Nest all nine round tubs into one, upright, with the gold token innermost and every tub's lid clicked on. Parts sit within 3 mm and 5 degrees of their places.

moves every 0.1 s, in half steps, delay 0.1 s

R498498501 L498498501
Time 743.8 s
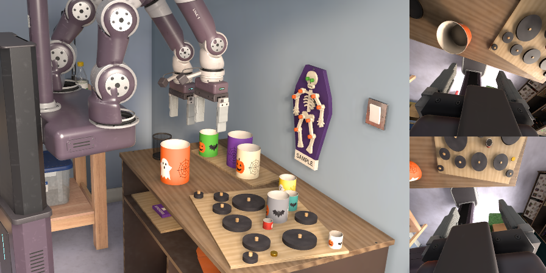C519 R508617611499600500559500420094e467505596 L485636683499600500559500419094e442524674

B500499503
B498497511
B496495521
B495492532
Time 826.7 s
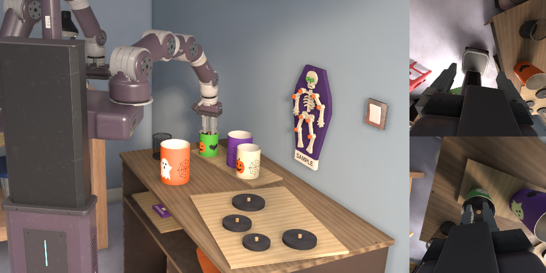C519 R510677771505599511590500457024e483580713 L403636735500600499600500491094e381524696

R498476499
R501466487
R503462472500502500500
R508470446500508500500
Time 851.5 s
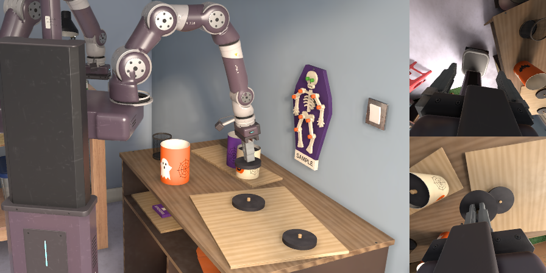C519 R544667681517598506537500407009e507547666 L403636735500600499600500491094e381525697

R518472607503478497500
R518474607503478497500
R515482604503480497500
R514490594503482497500
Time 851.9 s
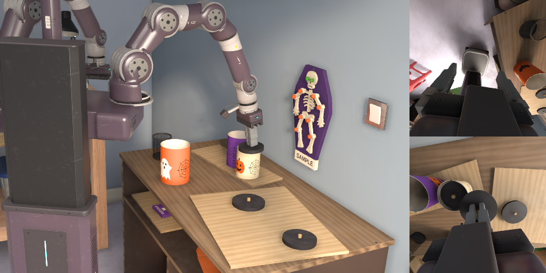C519 R548661703517598510552500414009e504548676 L403636735500600499600500491094e381525697

R511502568501488498500
R505512540502492499500
R500510516
hold
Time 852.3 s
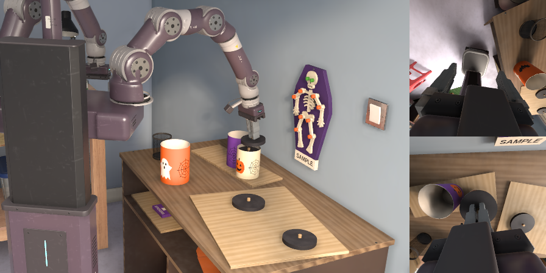C519 R551662718517598512560500420009e504553683 L403636735500600499600500491094e381525696

hold
hold
hold
hold
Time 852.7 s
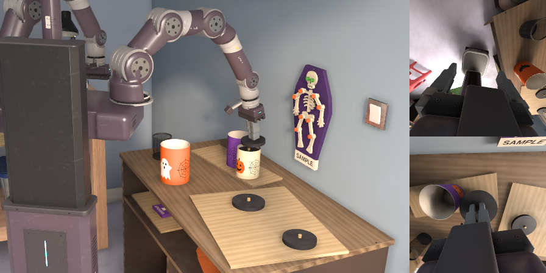C519 R551662719517598513560500420009e504554683 L403636735500600499600500491094e381525696

hold
R499498498
R498498499
R489500497
R480502495
R476508494500498500500
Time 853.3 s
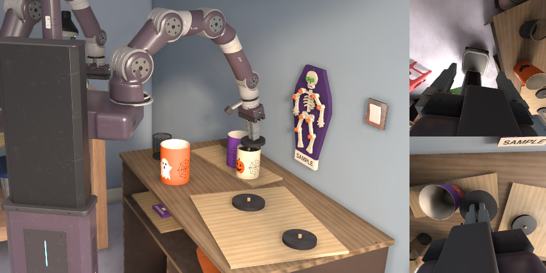C519 R550663719517598513560500420009e504554684 L403636735500600499600500491094e381525696

R476512494500496500500
R482516497
R494516500
R502510501
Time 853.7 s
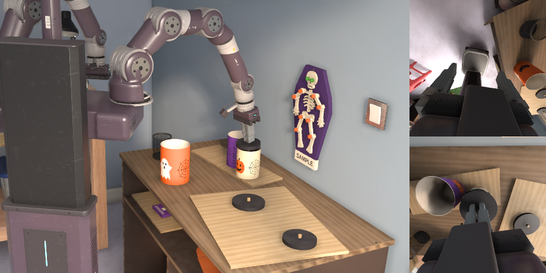C519 R546665718517598514561500421009e503554684 L403636735500600499600500491094e381525697

R507500504
R508498506
R508498506
R508502506
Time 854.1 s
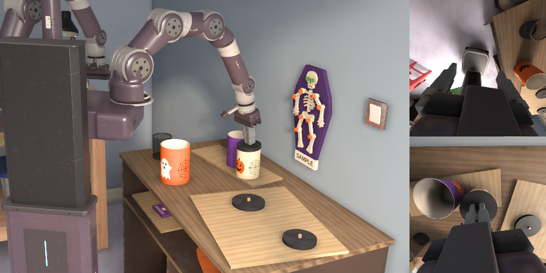C519 R547667719516598513561500421009e504556685 L403636735500600499600500491094e381525696

R505508503
R501510502493500506500
R501506502489500513500
R500502500491500511500
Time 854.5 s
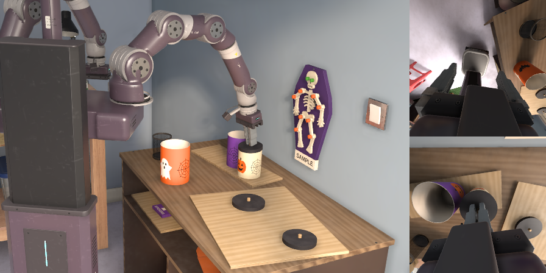C519 R549669720515598512561500421009e505559686 L403636735500600499600500491094e381525697

R499498498497500505500
hold
hold
hold
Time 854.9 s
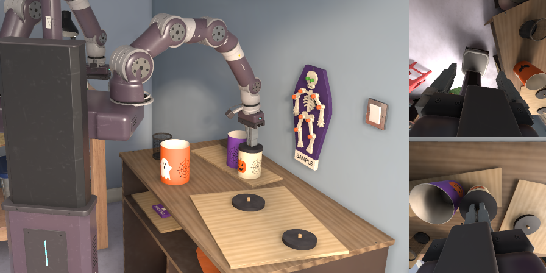C519 R549669721510599508561500421009e506561687 L403636735500600499600500491094e381525696

R498498499
R498504499
R498516499
R498522499
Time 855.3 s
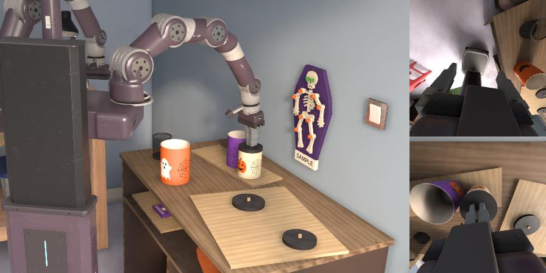C519 R549670721510599508561500421009e506562687 L403636735500600499600500491094e381525697

R497528497
R497532497
R497532497
R497524497
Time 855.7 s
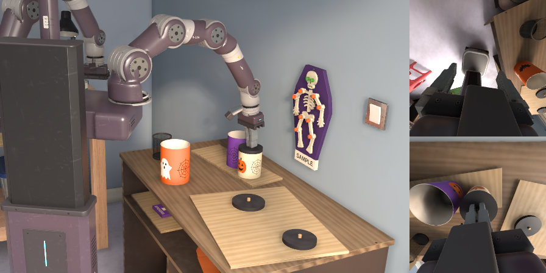C519 R549671721511599508561500421010e507563687 L402636734500600499600500491094e382525697

R497510497
R497484497
R498452499
R498414501
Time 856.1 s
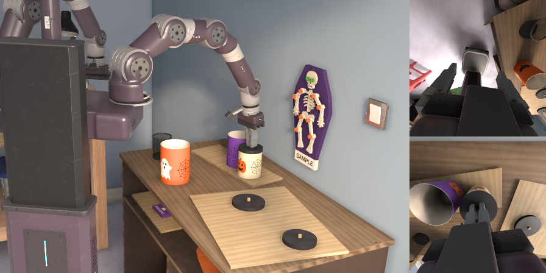C519 R549670720510599508561500421009e506562687 L403636735500600499600500491094e381525697

R493390498
R493382498
R497384503
R496404509498498501500
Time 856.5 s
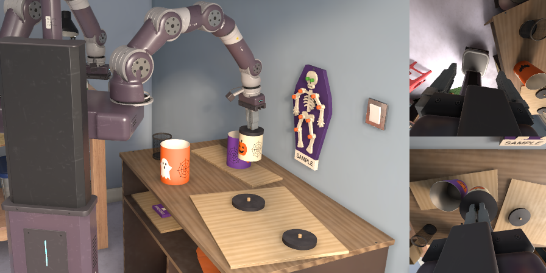C519 R549650721510599508561500421009e502547684 L403636735500600499600500491094e381524696

R496430516500496500500
R490458530500492500500
R480482553500488500500
R473496576500484500500
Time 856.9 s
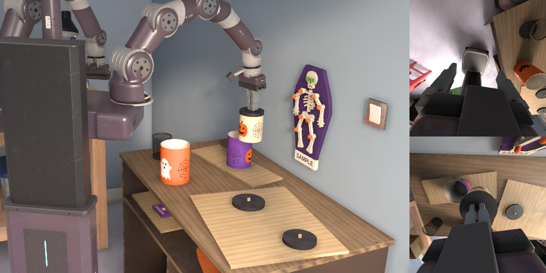C519 R548636725509599508564500423009e498540683 L403636735500600499600500491094e381525697

R470502587502482499500
R474502578502484499500
R481500557502488499500
R488498530
